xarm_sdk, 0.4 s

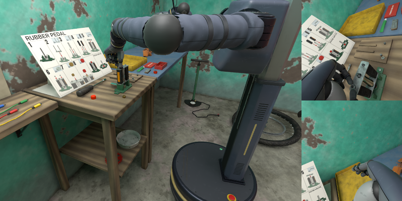R 511 -286 1089, 65 50 -57, 64 -76 7, 96, tips 15 -12 123, 21 106 124, 4 106 125, -13 107 122, -28 104 102. L 580 102 919, 0 0 -100, -65 76 0, 5, tips 18 -31 107, 19 -58 108, 6 -45 63, -10 -43 56, -22 -42 51. Base. Camera 271 870 1190, 16 -86 -48, -98 -20 3
right.set_servo_cartesian([511.5, -286.0, 1089.3, 172.9, -54.9, 45.8])
right.set_gripper_position(850)
right.move_thumb(14.9, -12.0, 123.1)
right.move_index(21.1, 105.7, 124.2)
right.move_middle(3.9, 106.3, 125.3)
right.move_ring(-12.5, 106.7, 121.6)
right.move_little(-28.2, 104.4, 102.2)
left.set_servo_cartesian([579.8, 101.7, 918.7, 179.8, 0.1, -139.8])
left.set_gripper_position(48)
left.move_thumb(17.7, -31.0, 106.9)
left.move_index(18.7, -57.8, 108.0)
left.move_middle(6.4, -45.0, 62.9)
left.move_ring(-10.1, -42.6, 56.1)
left.move_little(-21.8, -41.8, 51.2)
base.move(0.0, 0.0, 0.0)

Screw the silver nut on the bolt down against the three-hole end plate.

right.set_servo_cartesian([511.6, -286.2, 1089.1, 172.9, -54.9, 45.8])
left.set_servo_cartesian([577.7, 103.3, 919.3, 179.8, 0.1, -101.0])
left.set_gripper_position(50)
left.move_thumb(17.7, -32.0, 105.9)
left.move_index(17.7, -61.7, 108.0)
left.move_middle(6.4, -45.0, 68.9)
left.move_ring(-10.1, -41.6, 60.1)
left.move_little(-20.8, -38.8, 54.2)
base.move(0.2, 0.0, 0.0)
